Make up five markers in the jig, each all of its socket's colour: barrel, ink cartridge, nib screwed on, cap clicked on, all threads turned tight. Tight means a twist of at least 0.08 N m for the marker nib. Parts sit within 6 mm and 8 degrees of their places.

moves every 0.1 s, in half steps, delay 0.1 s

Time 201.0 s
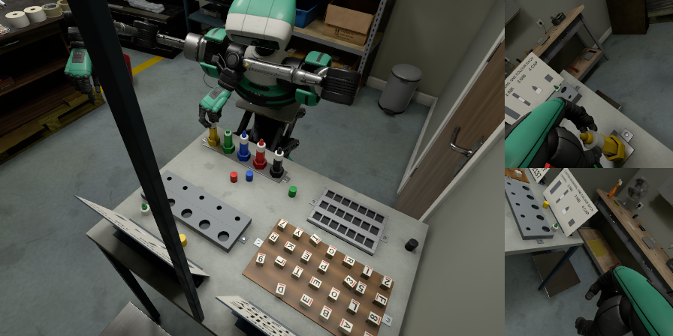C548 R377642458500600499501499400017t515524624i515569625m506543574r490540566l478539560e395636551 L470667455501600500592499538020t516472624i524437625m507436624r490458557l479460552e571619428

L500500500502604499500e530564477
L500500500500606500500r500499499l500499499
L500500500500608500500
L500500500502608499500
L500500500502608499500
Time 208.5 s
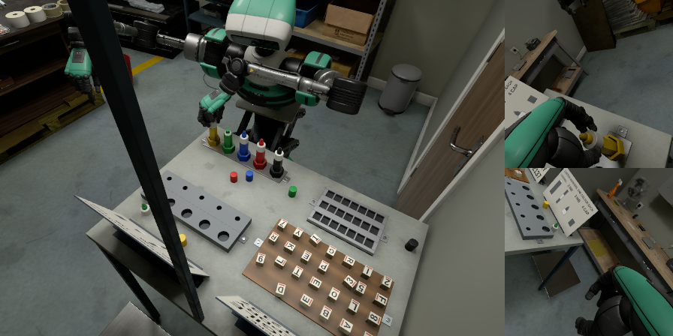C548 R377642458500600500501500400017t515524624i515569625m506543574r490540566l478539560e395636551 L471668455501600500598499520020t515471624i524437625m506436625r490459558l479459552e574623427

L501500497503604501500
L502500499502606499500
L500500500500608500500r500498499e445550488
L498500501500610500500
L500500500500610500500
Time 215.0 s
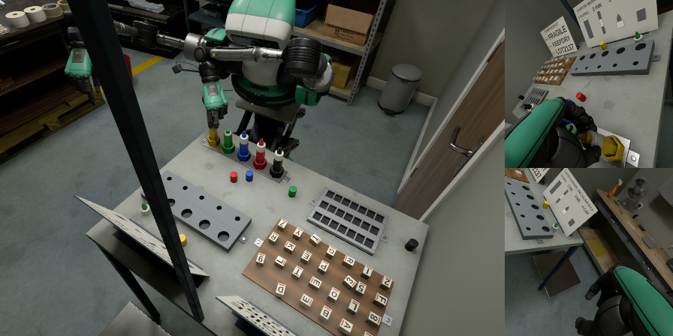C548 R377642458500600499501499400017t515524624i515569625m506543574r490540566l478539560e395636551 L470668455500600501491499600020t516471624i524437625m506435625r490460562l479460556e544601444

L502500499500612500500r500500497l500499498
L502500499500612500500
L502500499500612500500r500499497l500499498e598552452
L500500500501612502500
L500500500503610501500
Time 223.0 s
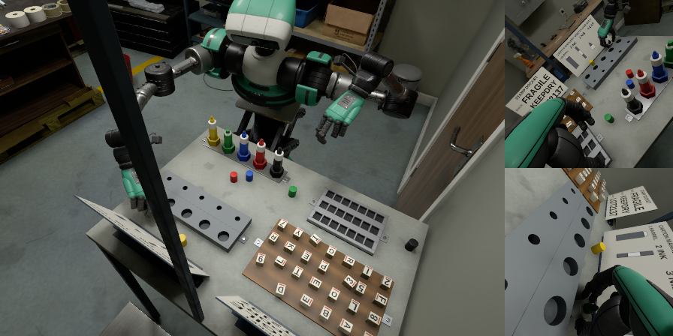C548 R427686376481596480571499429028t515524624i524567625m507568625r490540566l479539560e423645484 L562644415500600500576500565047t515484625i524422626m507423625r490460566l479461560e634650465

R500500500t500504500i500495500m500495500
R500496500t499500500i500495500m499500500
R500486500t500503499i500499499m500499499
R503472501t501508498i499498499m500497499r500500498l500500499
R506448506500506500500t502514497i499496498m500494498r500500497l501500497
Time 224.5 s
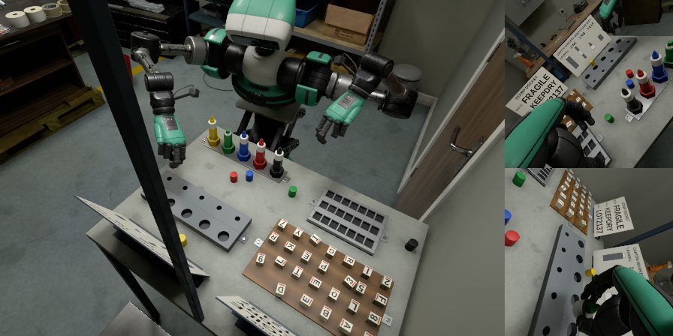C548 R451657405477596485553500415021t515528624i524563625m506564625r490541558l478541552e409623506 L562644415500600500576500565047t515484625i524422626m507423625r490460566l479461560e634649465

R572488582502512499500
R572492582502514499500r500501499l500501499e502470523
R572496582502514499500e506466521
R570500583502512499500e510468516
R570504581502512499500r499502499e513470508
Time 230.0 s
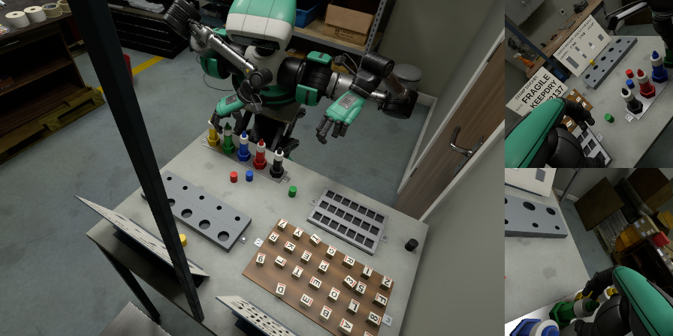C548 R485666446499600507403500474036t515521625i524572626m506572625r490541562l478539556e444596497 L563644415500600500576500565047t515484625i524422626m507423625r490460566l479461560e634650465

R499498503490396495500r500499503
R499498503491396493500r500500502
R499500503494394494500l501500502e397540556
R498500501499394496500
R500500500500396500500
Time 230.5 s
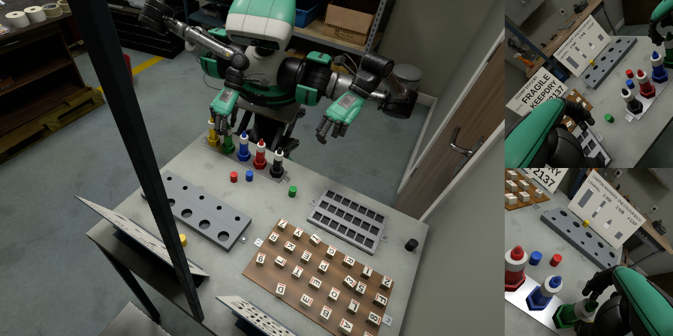C548 R485666446500600501466501406036t515521625i524572626m506572625r490541566l479539559e419603510 L562644415500600500576500565047t515484625i524422626m507423625r490460566l479461560e634650465

R500500500500396500500l500500501e424568542
R498500501500394500500
R498500501501394497500
R497502499501398497500
R499502496502400499500e481560483
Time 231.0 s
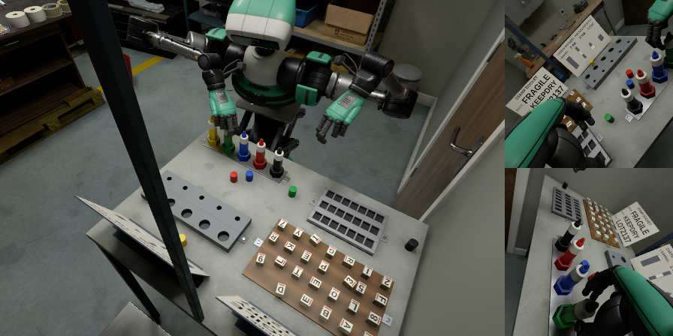C548 R485666446499600500558501419036t515521625i524572626m506572625r490541566l478539559e404622517 L562644415500600500576500565047t515484625i524422626m507423625r490460566l479461560e634650465

R499500498502398499500
R500500500502394499500
R500500500502394499500e521544435
R502500499502394499500
R502500499502392499500e548524421
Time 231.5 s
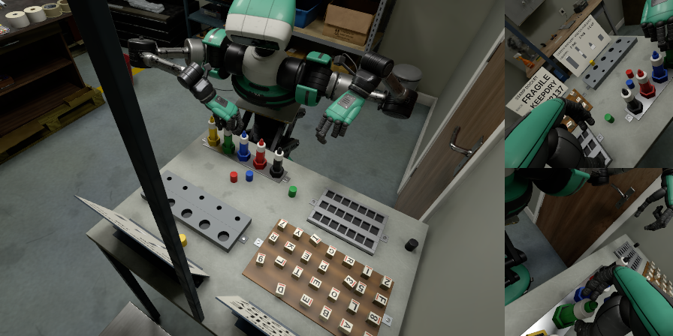C548 R485665446499600501600501500036t515521625i524572626m506572625r490541566l478539559e407634503 L562644415500600500576500565047t515484625i524422626m507423625r490460566l479461560e634649465

R502502499500392500500
R500500500500394500500e563504428
R500500500500394500500e570492434
R500498500501394502500
R501500502499394503500e573474450
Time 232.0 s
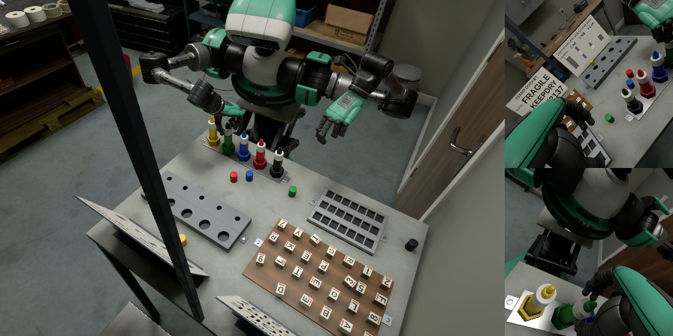C548 R485665446501600500556499583036t515521625i524572626m506572625r490541566l478539559e423636485 L562644415500600500576500565047t515484625i524422626m507423625r490460566l479461560e634649465

R503502501499392503500e575410477
R500500500499394504500e585364501
R498496501499404503500e585372516
R498496501501418502500e572412517
R498500501500448500500e540456511
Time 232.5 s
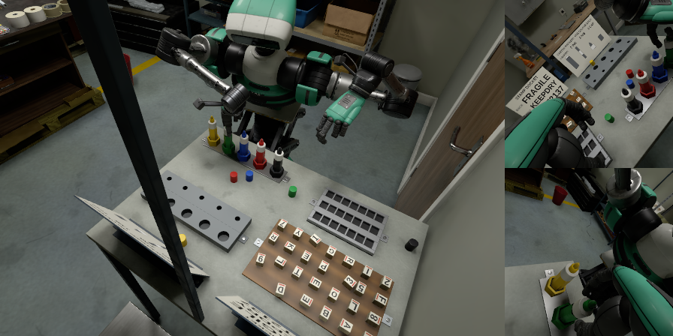C548 R485665446500600500471500596036t515521625i524572626m506572625r490541566l478539559e443611484 L563644415500600500576500565047t515484625i524422626m507423625r490460566l479461560e634650465

R497500499500480500500
hold
hold
hold
hold
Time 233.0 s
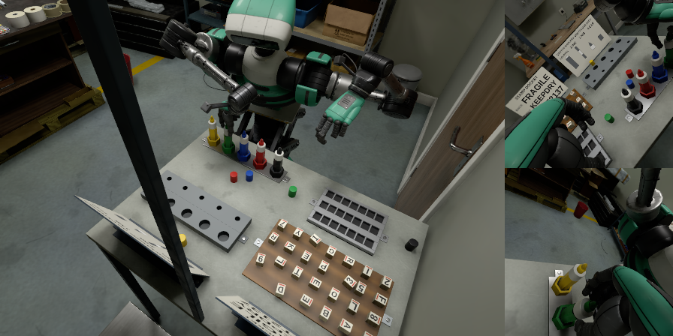C548 R485665446500600500463500593036t515521625i524572626m506572625r490541566l478539559e445609485 L562644415500600500576500565047t515484625i524422626m507423625r490460566l479461560e634650465

hold
R503500501
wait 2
R500498500
hold
Rt500506500i500494500m500495500
R498500501500502500500
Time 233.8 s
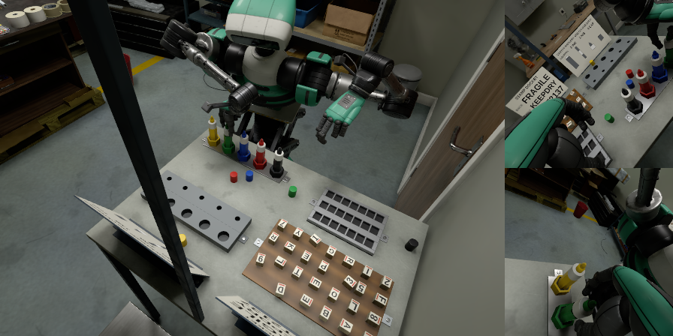C548 R485665446500600500463500593036t515521625i524572626m506572625r490541566l478539559e445609485 L562644415500600500576500565047t515484625i524422626m507423625r490460566l479461560e634650465

R498500501500506500500t500506500i500494500m500495500
R500500500500506500500t500505500i500495500m500495500
R500500500500506500500t500504499i499497499m500498499
R500500500500506500500t501511497i499495498m500496498r500500498l501500498
R500500500500522500500t502517494i499492497m500494497r500500497
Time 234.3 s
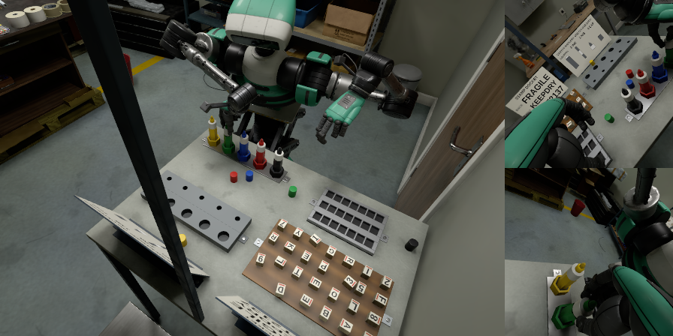C548 R485665446500600500467499594023t515527625i524565626m506565625r490541566l478539559e445609485 L562644415500600500576500565047t515484625i524422626m507423625r490460566l479461560e634650465

R500500500500550500500l501501497
R498500501500576500500t502516495i498489497m500493497r500500497
R498500501499594498500m500492497r500500497l501500498e436532510
R500500500499602498500t503517495i498489497l500500498e418540521
R500500500499606498500r500500497l500500498e412544532
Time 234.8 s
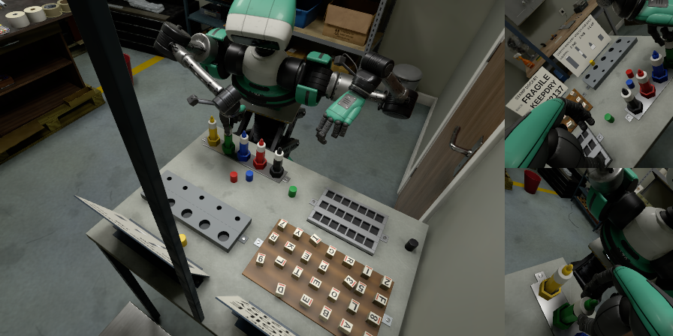C548 R485666446500600500526500597020t514530624i524565625m506564624r490540561l479540555e433615487 L563644415500600500576500565047t515484625i524422626m507423625r490460566l479461560e634650465

R501500502500608500500t503518495l500500498e407552542
R501500502500608500500r500501497l500501498e409558548
R500498500500608500500
R498500501499608498500
R501500502499606498500m500493498r500501498l500501498e452472585
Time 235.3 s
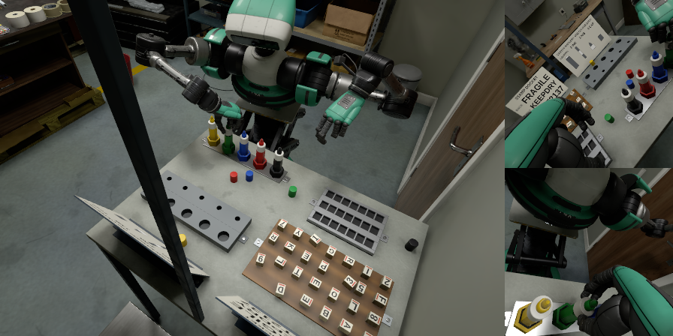C548 R485666446499600501595500532020t514529624i524565625m506564624r490541558l478541553e412624501 L562644415500600500576500565047t515484625i524422626m507423625r490460566l479461560e634650465

R501500502499606498500
R501500502500606500500e485446582
R500500500500608500500
R500500500500606500500e529412568
R501498502498600501500t505518494r500501500
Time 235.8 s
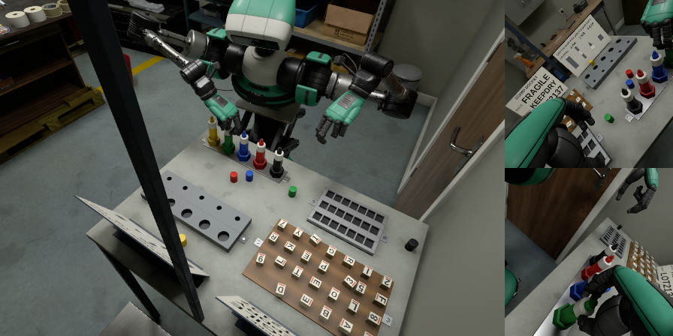C548 R485666446500600501579501439020t514529624i524564625m506564625r490542556l478542551e410608522 L562644415500600500576500565047t515484625i524422626m507423625r490460566l479461560e634650465

R501500502498596501500
R500500500501592502500e572424523
R499500498501586502500e552456496
R497500499501590502500e543474472
R497500499499600503500e544484446
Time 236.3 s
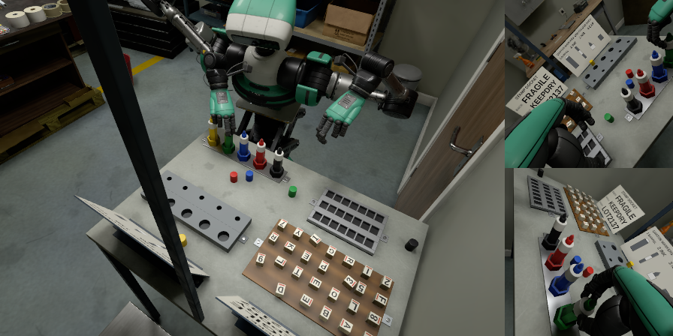C548 R485666446501600501508501400020t515530624i524565625m506564625r490543556l478542551e425591525 L563644415500600500576500565047t515484625i524422626m507423625r490460566l479461560e634649465

R499500498499606503500e544502421
R501500497501608502500e541518402
R501500497501610502500e540534392
R502500499501610502500e553530404
R503500501503608501500
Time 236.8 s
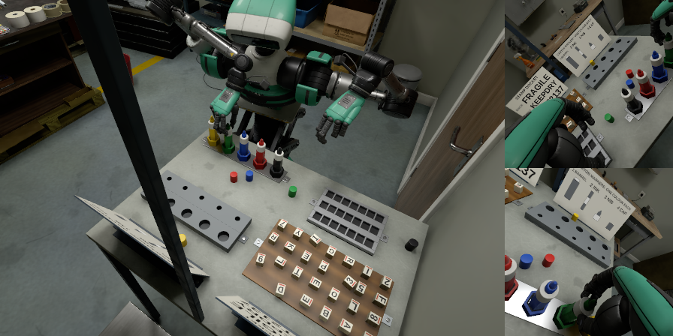C548 R485666446501600499422500437020t515529624i524565625m506564625r490543556l478542551e435595503 L562644415500600500576500565047t515484625i524422626m507423625r490460566l479461560e634649465

R503500501503608501500
R501500502503608503500e572502459
R501500502503608501500e568502469
R502500499503600501500
R500500500502590499500e535510479
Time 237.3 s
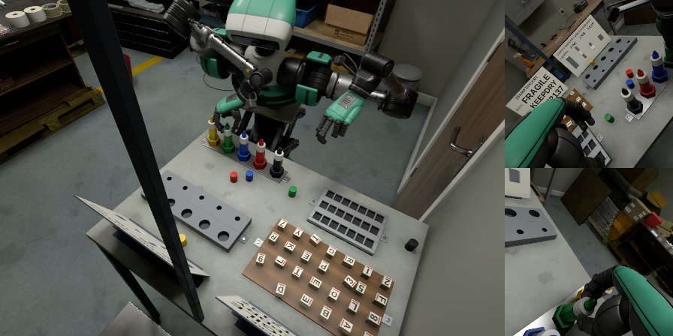C548 R485666446500600499404500529020t515529624i524565625m506564625r490543556l478542551e452597493 L563644415500600500576500565047t515484625i524422626m507423625r490460566l479461560e634650465

R500500500500562500500e530496494
R500498500500528500500
hold
hold
hold
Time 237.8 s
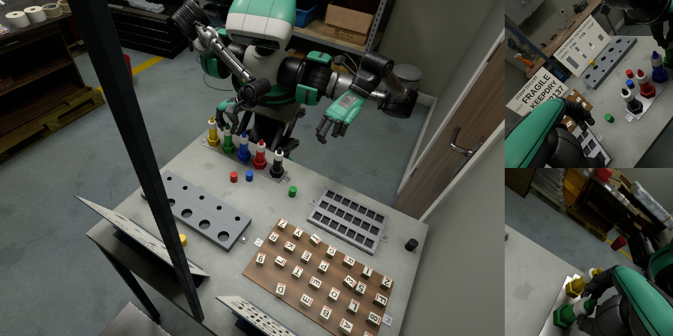C548 R485666446500600500421500562020t515529624i524565625m506564625r490543556l478542551e455596492 L562644415500600500576500565047t515484625i524422626m507423625r490460566l479461560e634649465

hold
hold
R498500501
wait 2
Rt503517495
R500500500500498500500t501508498i499495499m500497499
R500500500500496500500t500499500i500501500m500501500
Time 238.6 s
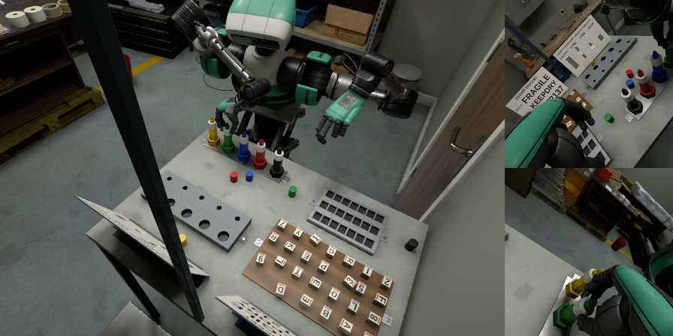C548 R485666446500600500421500561020t515529624i524565625m506564625r490543556l478542551e455596492 L562644415500600500576500565047t515484625i524422626m507423625r490460566l479461560e634649465

R500500500500494500500e490508495
R500500500500488500500t500499500i500502500m500502500e483510495
R498500501500462500500t500499500i500502500m500502500
R498500501500434500500t500497500i500503500m500503500
R501498502500412500500t500494500i500505500m500505500r500498503l500499501
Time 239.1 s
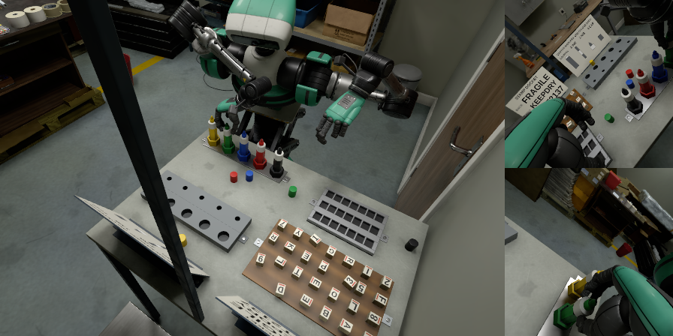C548 R485666446500600500410500544026t515527624i525568625m506567625r490543556l478542551e451597493 L562644415500600500576500565047t515484625i524422626m507423625r490460566l479461560e634650465

R501498502500398500500t500495500i499504500r500498506l501498505e458486532
R500498500500394500500r500498506l500499504
R500500500500394500500r500500502l500499503e421514528
R500500500500394500500m500501501r500500502l501498503
R498500501500392500500r500500502
